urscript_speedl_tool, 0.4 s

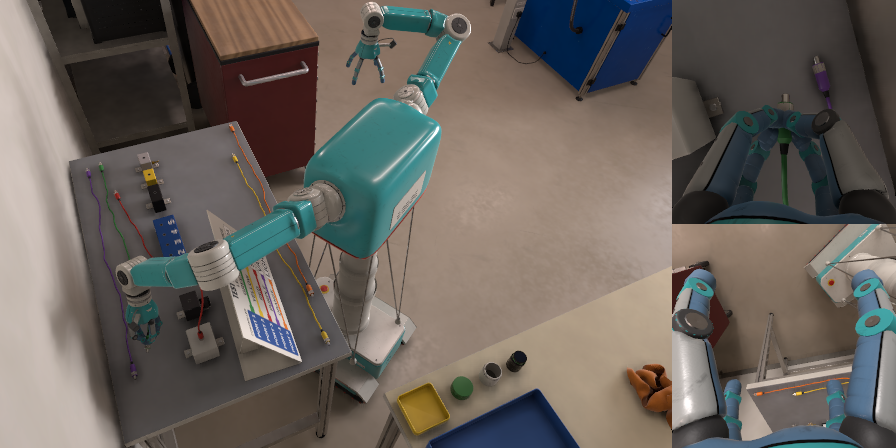R 169 1101 1567, 0 100 0, -57 0 -82, 126, tips 0 -73 123, 72 0 123, 0 72 123, -72 0 123. L -440 1332 625, 5 89 -46, -63 -33 -71, 6, tips 0 5 121, 5 0 122, 0 -14 121, -16 0 122. Base. Camera 1419, 5 78 62, 100 -6 0

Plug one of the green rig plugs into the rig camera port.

speedl(in_tool([0.001, 0.000, 0.000, 0.00, 0.00, 0.00]), a=5) # right
rq_move(0) # right
set_thumb([0.000, 0.000, 0.000]) # right
set_index([0.000, 0.000, 0.000]) # right
set_middle([0.000, 0.000, 0.000]) # right
set_ring([0.000, 0.000, 0.000]) # right
speedl(in_tool([0.016, -0.014, -0.074, 0.17, -0.43, 0.51]), a=5) # left
rq_move(255) # left
set_thumb([0.000, 0.000, -0.003]) # left
set_index([0.000, 0.000, -0.003]) # left
set_middle([0.000, 0.003, -0.003]) # left
set_ring([0.003, 0.000, -0.003]) # left
set_base([0.000, 0.000, 0.000])
